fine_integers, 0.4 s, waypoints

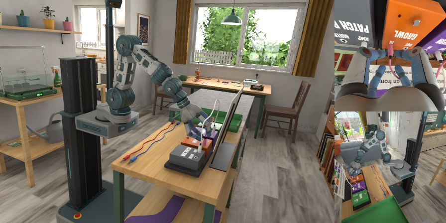R 658 -38 123, 60 15 -79, 37 82 44, 43, tips 0 -30 158, 31 0 158, 0 32 157, -32 0 157. Base. Camera 899 -949 517, -41 86 -31, 89 45 6
65822,-3779,12337,6834,24364,4302,4287,0,-3006,15775,3069,0,15750,0,3181,15741,-3157,0,15716,0,0,0

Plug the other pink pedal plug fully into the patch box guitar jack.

63083,-4139,15492,7072,24394,4310,4189,0,-3018,15772,3093,0,15746,0,3095,15756,-3090,0,15737,2,0,-2
